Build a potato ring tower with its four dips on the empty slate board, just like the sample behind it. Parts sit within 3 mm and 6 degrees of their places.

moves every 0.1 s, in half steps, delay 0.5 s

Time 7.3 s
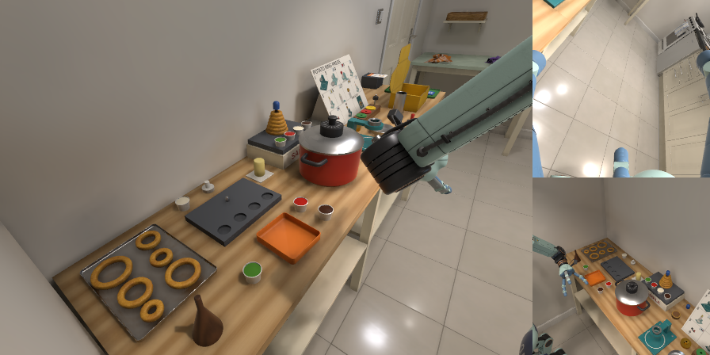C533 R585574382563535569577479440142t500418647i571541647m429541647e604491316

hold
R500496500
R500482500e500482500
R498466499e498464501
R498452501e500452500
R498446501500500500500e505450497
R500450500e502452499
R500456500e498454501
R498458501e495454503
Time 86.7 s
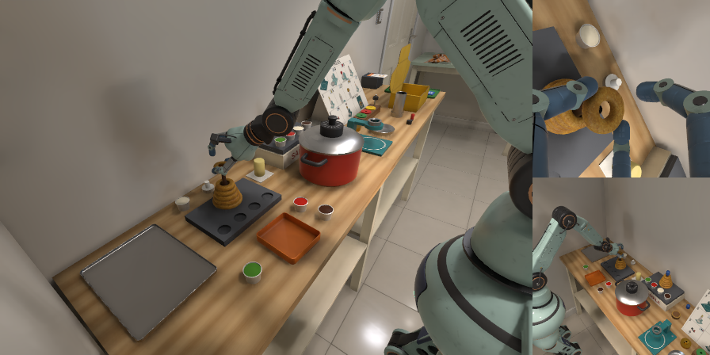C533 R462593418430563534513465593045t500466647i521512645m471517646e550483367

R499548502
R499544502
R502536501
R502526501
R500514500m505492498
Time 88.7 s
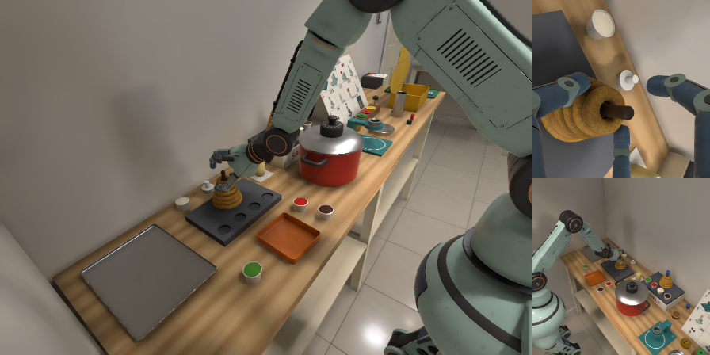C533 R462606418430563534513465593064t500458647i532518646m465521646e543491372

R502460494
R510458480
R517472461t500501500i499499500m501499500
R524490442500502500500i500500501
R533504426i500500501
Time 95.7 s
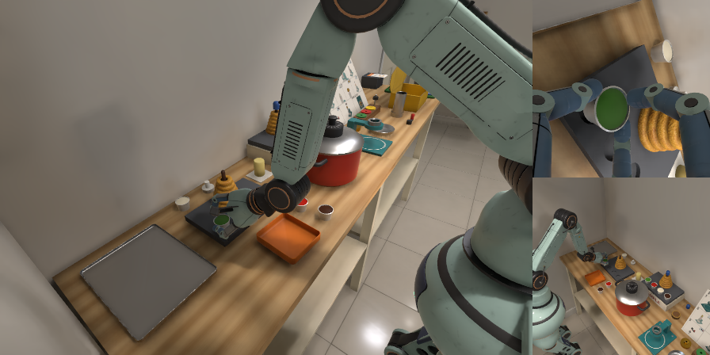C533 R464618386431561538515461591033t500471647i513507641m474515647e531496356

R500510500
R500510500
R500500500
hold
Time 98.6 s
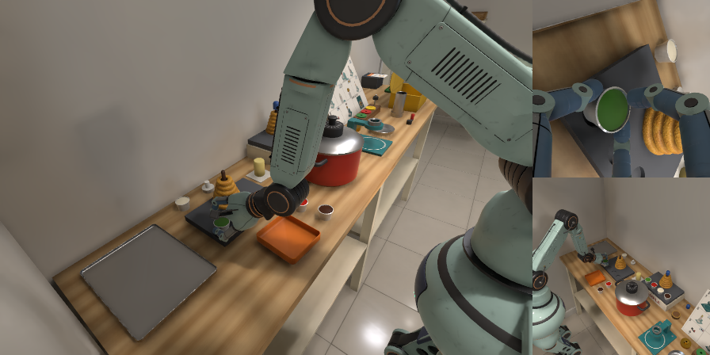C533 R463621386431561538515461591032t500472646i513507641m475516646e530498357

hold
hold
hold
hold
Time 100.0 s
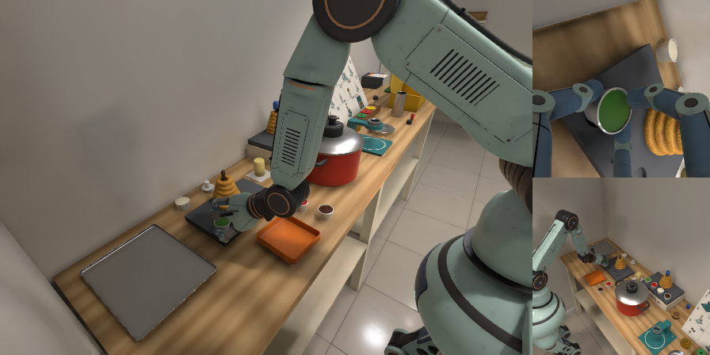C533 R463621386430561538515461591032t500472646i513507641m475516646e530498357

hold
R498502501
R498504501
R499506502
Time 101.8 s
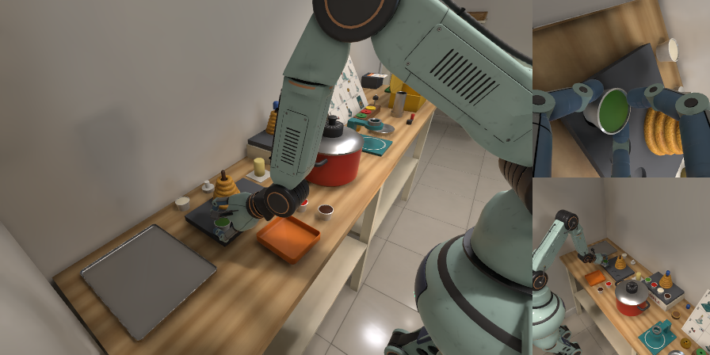C533 R463621386431561538515461591033t500472646i513507641m474515646e530498357

hold
hold
R499498502
hold
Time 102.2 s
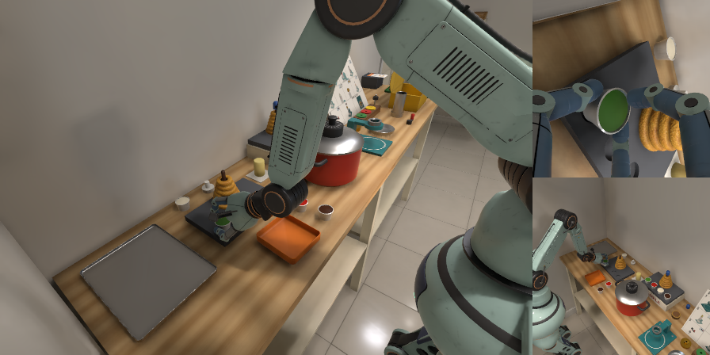C533 R464620386434562542512454588033t500472646i513507641m474515646e530497355

hold
R502504501
R502508501
R500510500
R500510500
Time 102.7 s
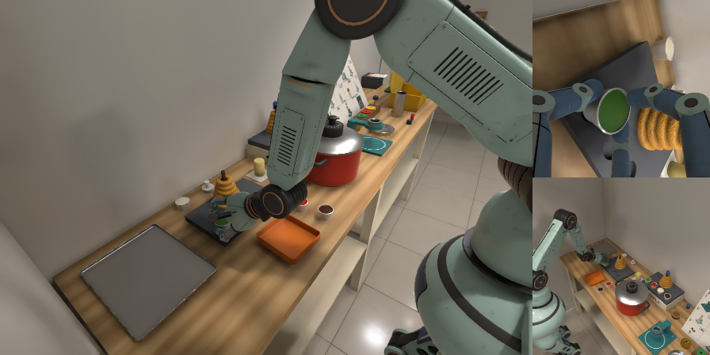C533 R463620386434562543512453587033t500472646i513507641m474515646e530497355

R501512498
R500512500
hold
hold
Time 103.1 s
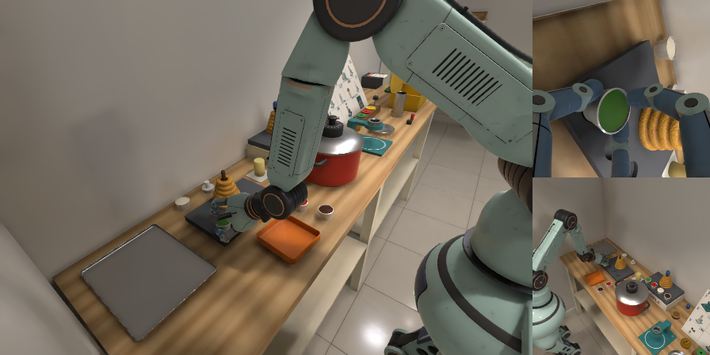C533 R464621386434562543512453587033t500472646i513507641m474515646e529498355

hold
Rt500505498m506493497
Rt500501500m501500500
Rt500498500i502501500m498501500
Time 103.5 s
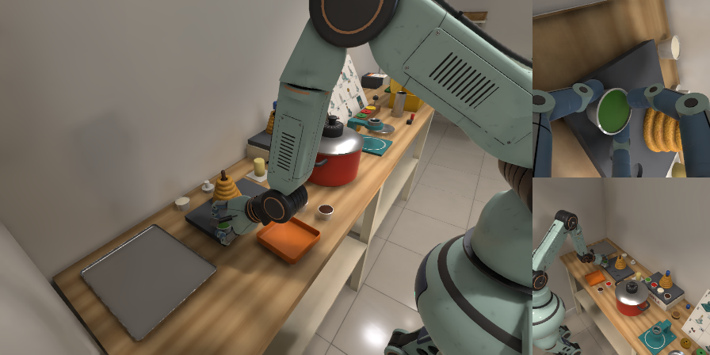C533 R464623386434562542512453587032t500472646i513507641m474515646e528500355

Rt500495500i504502500m496501500
Rt500491501i512507503m493503500
Rt500489501i514508504m493503500
Rt500488501i513508504m497502500
Rt500488501i509505503
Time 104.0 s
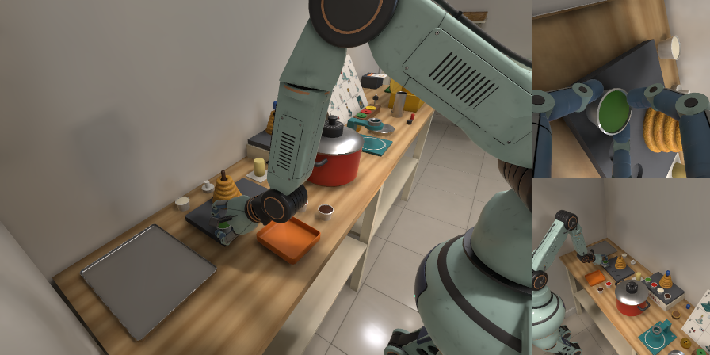C533 R464623386434562542513453588034t500472646i513508641m473517646e528500355

Rt500487501m501499500
Rt500487502i503502501
Rt500487502i502501500
Rt500487503m501500500
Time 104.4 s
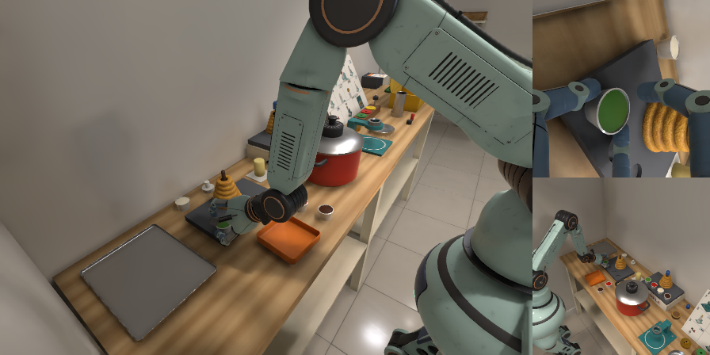C533 R464623387434561543513453587049t500469645i524514644m467519646e528500355

Rt500486503
Rt500485503
Rt500485503
R506498493t500485503
R518480488t500485503
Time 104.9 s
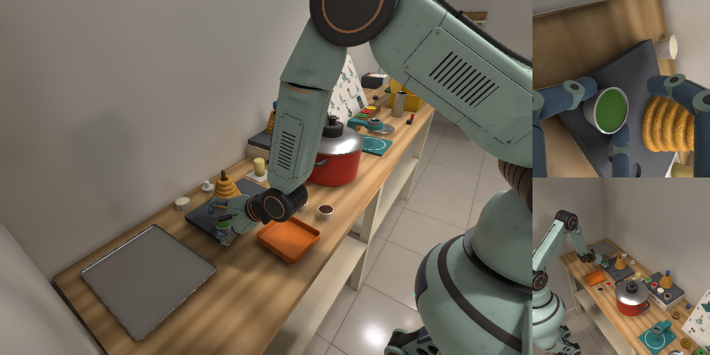C533 R464622387434561543513453587056t500466645i531518646m468519646e528499356

R532464490500498500500t500483501i503502500m498501500
R548448501498496499500t500498500
R567452514498494499500t500508499
R586466528498492501500t500511499
R596484537496490501500t500508499
R601496540496488501500m499500500
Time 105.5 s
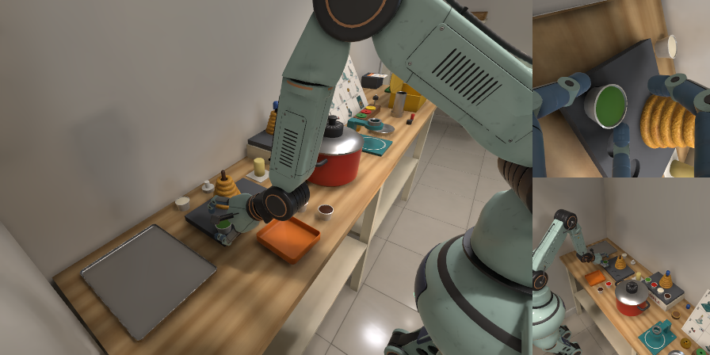C533 R465620386434562542513453588063t500454648i532518646m468519646e530497355

R602504543495488503500
R602510545495488503500
R600512544496488501500
R598514542496488501500
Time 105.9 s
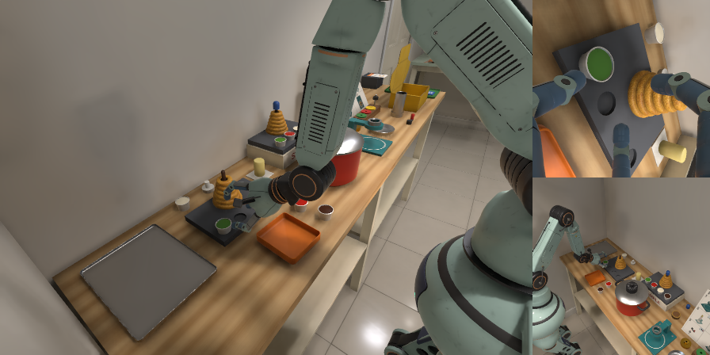C533 R479611388432562539509455589066t500456647i534520646m466520646e541487358

R593516540498490501500
R579516538498494501500
R558520530498496501500
R531526523
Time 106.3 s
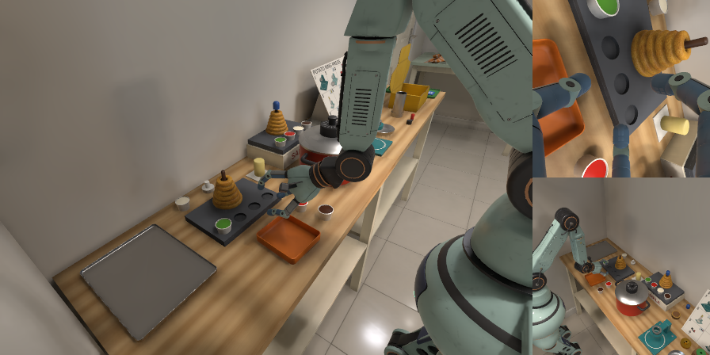C533 R501611397427562530502458591064t500460647i534520646m466520646e552485373

R512522516
hold
hold
hold
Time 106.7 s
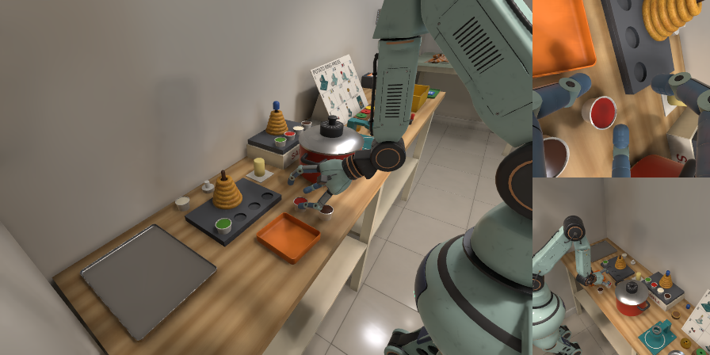C533 R521614405425562523496460592064t500460647i534520646m465520646e566488388

R487510503
R476520506
R473524507
R478522506
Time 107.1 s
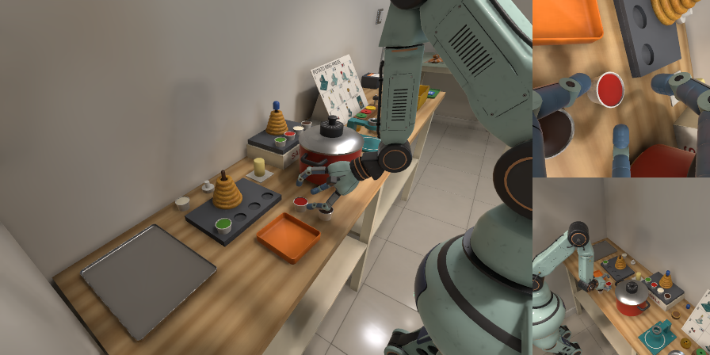C533 R525618409424561522495461592064t500460647i534520646m465520646e569492395

R482518505
R486516505
hold
R498502499
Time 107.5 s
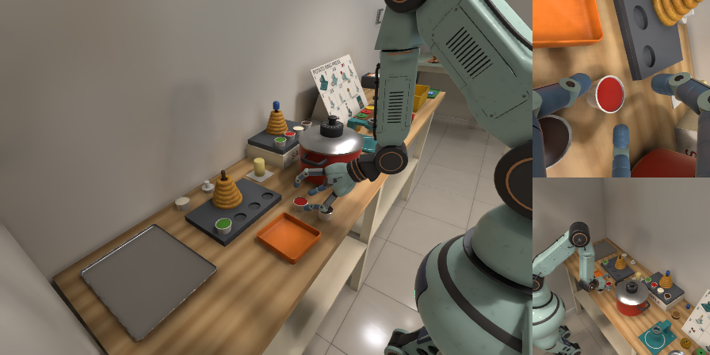C533 R522621409424562522495461592064t500460647i534520646m465520646e565495396

Rt500506500i495497500m505497500
R500500500t500512500i490494500m510494500
Rt500512500m510494500
Rt500511500i490494500m510494500
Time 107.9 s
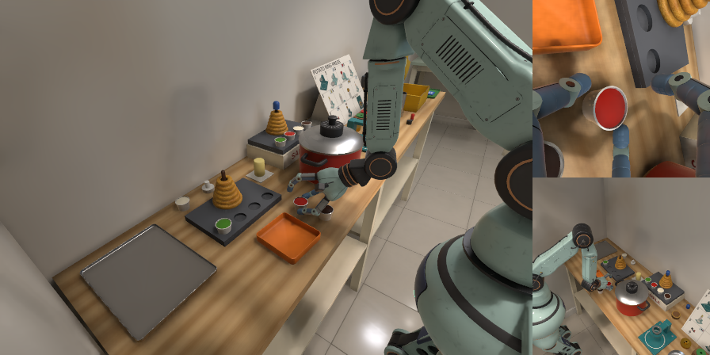C533 R518624410424561522495461592064t500460647i534520646m465520646e563498397

Rt500503499i498498499m503498499
Rt500506497i495497497m508494496
Rt500509495i491495495m513490493
Rt500510496
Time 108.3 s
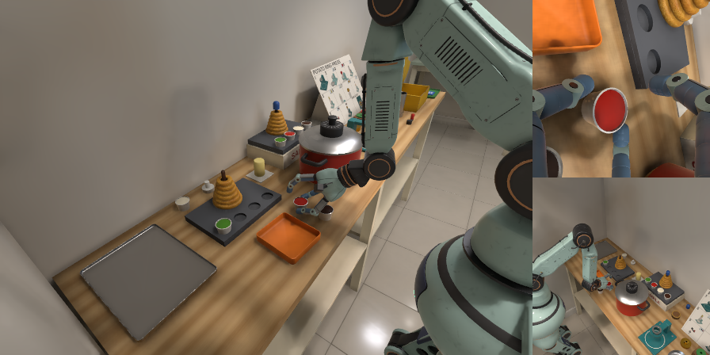C533 R518624410424561522495461592050t500468647i529517646m471516647e562498397

Rt500512496i492496497m512489495
Ri496498499m510488496
Rm509487496
hold
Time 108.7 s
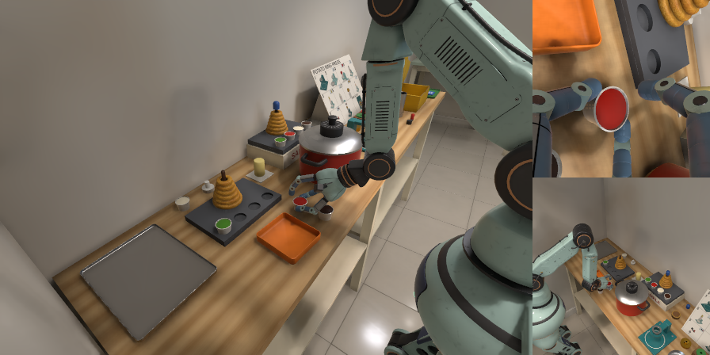C533 R518624410424562522495461592041t500470647i522513645m475516646e562498397

Rm509485495
R500496500
R496478499
R487458494
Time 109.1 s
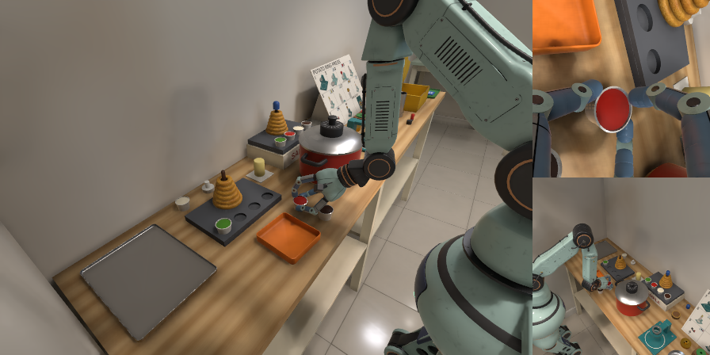C533 R518624410424562522495461592032t500472646i513508641m477518646e562498397

R464454488500498500500
R436462482m509485495
R413478476500496500500
R400490472
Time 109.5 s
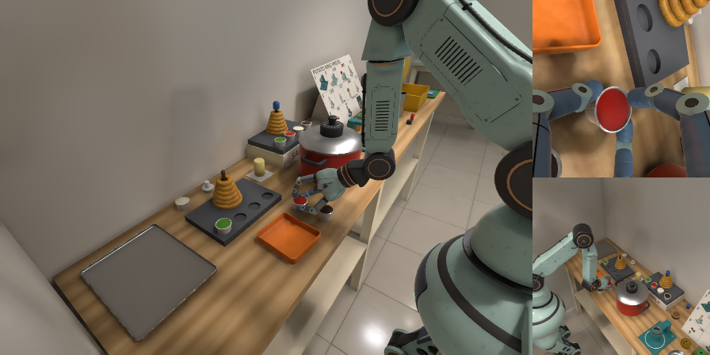C533 R518624411424562522495461592032t500472646i513508641m477517646e563498396

R402498471500496500500
R408500473500496500500
R421500476
R431502481500498500500m509484495
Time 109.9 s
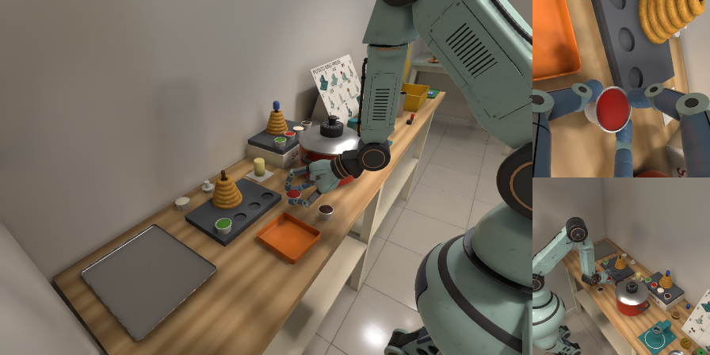C533 R511616408424562522495461592032t500472646i513508641m476517646e561490387

R442504484
R456506488500498500500
R472508490
R481510495
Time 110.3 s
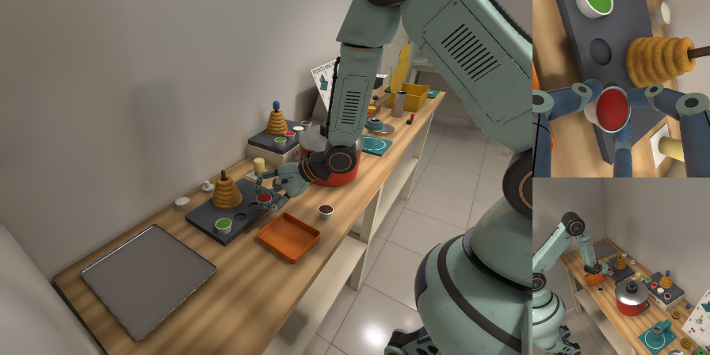C533 R487615402424562519492461592032t500472646i513508641m476517646e548490376

R490510497
R496506499
R500504500
hold
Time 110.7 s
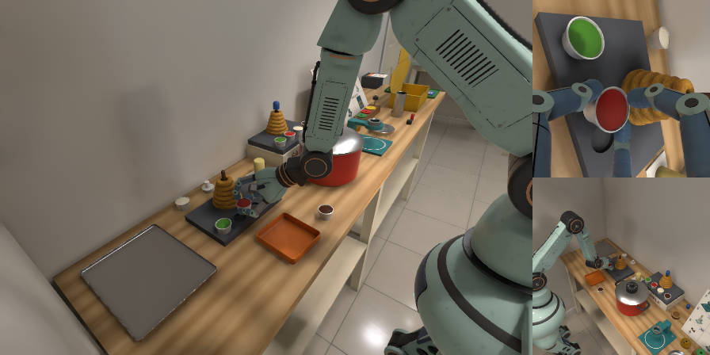C533 R476616399424562519491461592033t500472646i513508641m474516647e544492373

R500500500
hold
hold
R500504500
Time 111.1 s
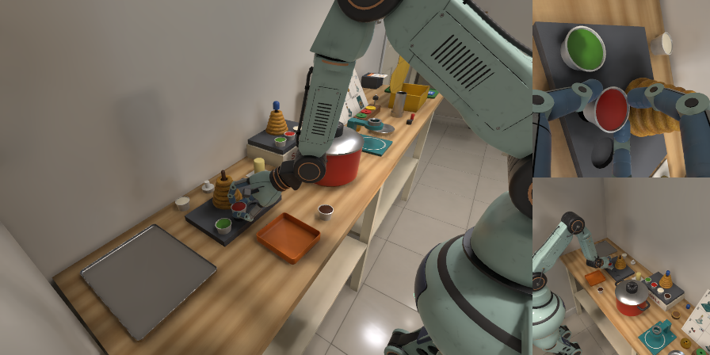C533 R474618398424562518490461591033t500472646i513508641m474516647e541494373

R500506500
R499508502
R500508500
R502508501
R502510501
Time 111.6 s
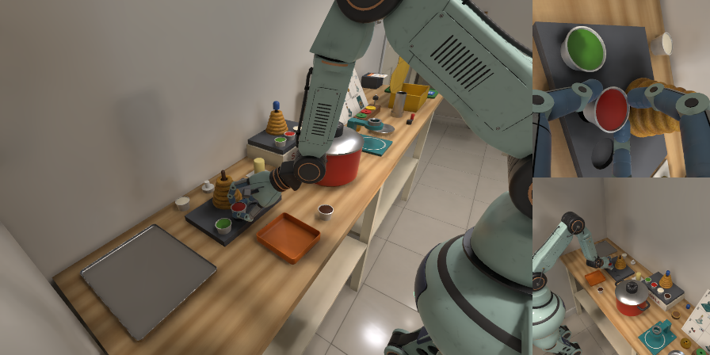C533 R474618398424562518490461591033t500472646i513508641m474516647e541495373

R500510500
R500508500
R500508500
R500508500
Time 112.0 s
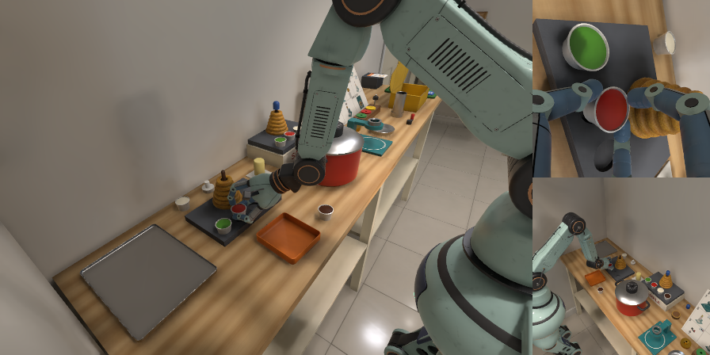C533 R474620398424562518490461591033t500472646i513508641m474516647e540496374

hold
R500502500
hold
hold
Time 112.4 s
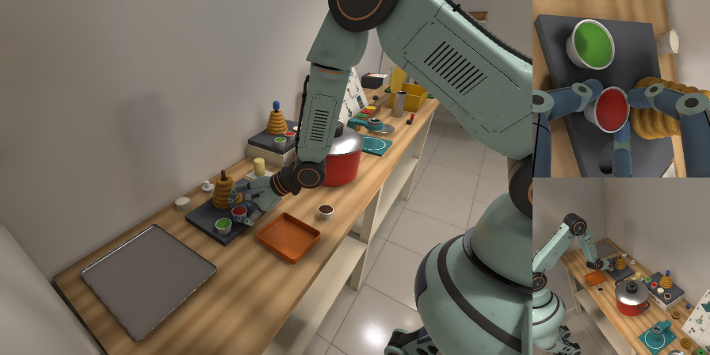C533 R474622398424562518490461591033t500472646i513508641m474516647e539498375

Rt500505498m506493497
Rt500499500m501500500
Rt500498500i502501500m498501500
Rt500496500i504502500m496501500
Rt500492500i512507502m492502500
Rt500492500i514508504
Rt500496500i513507504m497501500
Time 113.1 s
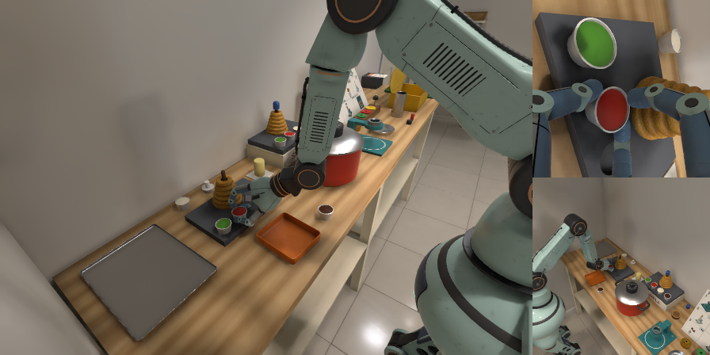C533 R474622398424562518490461591033t500471646i513508641m475516647e539498375

Ri509505503
hold
Ri503502501
Ri502501501
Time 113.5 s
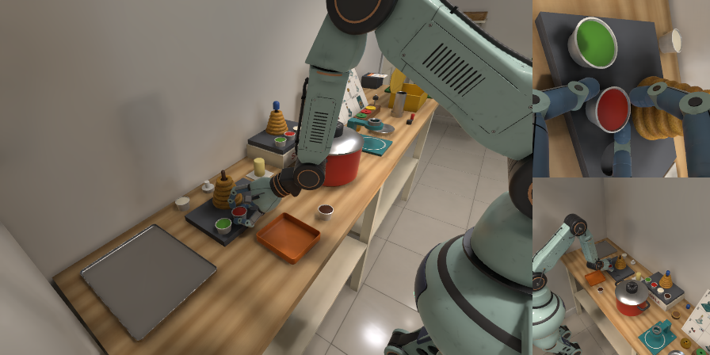C533 R474622398424562518490461591046t500465646i519511642m469518647e539498375

hold
hold
R511486497
R520470495t500497501i503502500m498501500
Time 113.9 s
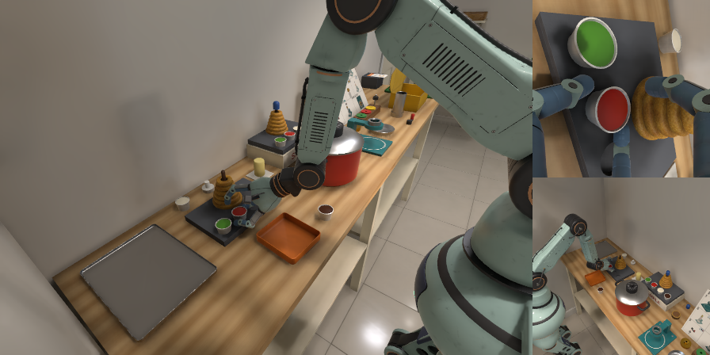C533 R474622398424562518490461591058t500463646i531518646m468519647e539498375

R509462498499504502500
R490462499501508502500t500498500
R474472489502512501500
R463482475501514502500
R449490465501520504500
R437494466503526505500
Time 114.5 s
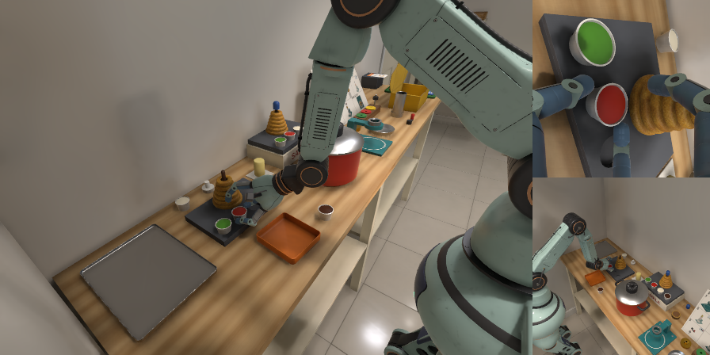C533 R476619397424562519490461591059t500462646i532519647m467519647e541495374

R425498477503530505500
R419502494503532505500
R419504515505534505500
R423508533505536505500
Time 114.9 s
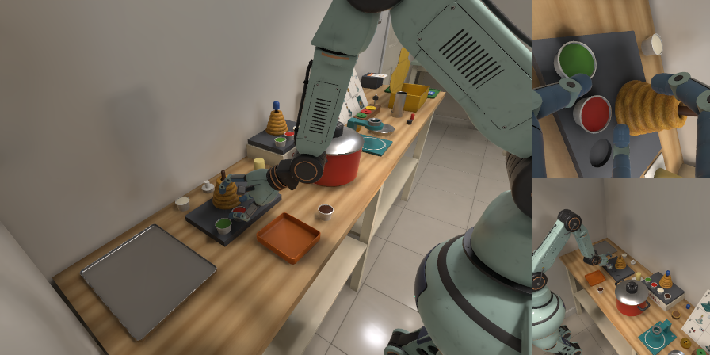C533 R470613394425560527500460592063t500460646i534520647m466520647e539491365

R428510551503534505500
R432512560503530505500
R444514559503524505500
R458516553503518503500
